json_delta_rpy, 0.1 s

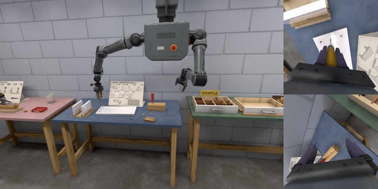R 313 -130 263, 50 22 -84, -55 -66 -50, 94. L 204 721 167, -1 0 -100, 92 -39 0, 27. Base. Camera -1364 -52 748, 93 18 -32, 18 -98 -4

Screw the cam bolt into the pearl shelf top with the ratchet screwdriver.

{"left": {"rotation": {"roll": 0.1, "pitch": 0.1, "yaw": 9.9}, "grip": 0.00}}
